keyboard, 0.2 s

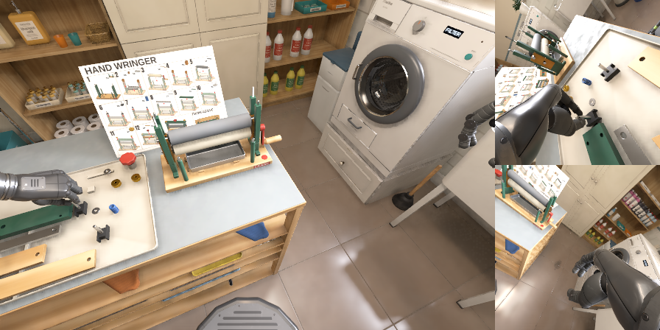R 400 274 259, 0 100 0, -34 0 94, 33, tips 15 23 125, 23 71 126, 6 71 126, -10 40 66, -22 39 59. L -485 541 316, -9 96 25, -93 0 -37, 0, tips 15 -36 125, 16 -54 126, 6 -44 73, -10 -40 65, -22 -39 59. Base. Head 0 50. Camera 1438, 0 77 64, 100 0 0

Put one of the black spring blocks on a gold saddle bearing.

R> x1 L> thumb 0 -3 -1 index 1 1 -1 middle 0 0 -2 ring 0 0 -2 little 0 -1 -1
